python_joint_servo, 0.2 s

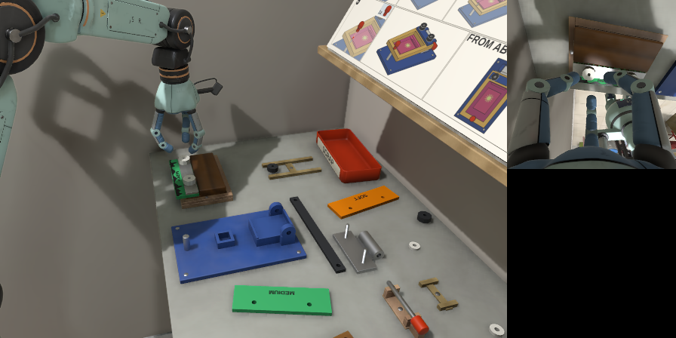R joints -29 8 89 -7 72 158, 437 208 86, 0 -1 -100, -61 -79 0, 42, tips 0 -29 147, 25 14 147, -25 14 147. Torso joints 54. Base. Camera 145 -558 523, 45 72 -53, 85 -53 0
arm.servo_j([-0.501, 0.134, 1.550, -0.127, 1.248, 2.760])
arm.gripper.move(0.042)
arm.move_thumb(0.000, -0.029, 0.147)
arm.move_index(0.025, 0.014, 0.147)
arm.move_middle(-0.025, 0.014, 0.147)
torso.move(0.054)
base.move(0.000, 0.000, 0.000)

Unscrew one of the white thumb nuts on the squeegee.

arm.servo_j([-0.502, 0.155, 1.575, -0.129, 1.203, 2.671])
arm.move_thumb(0.000, -0.029, 0.146)
arm.move_middle(-0.026, 0.014, 0.147)
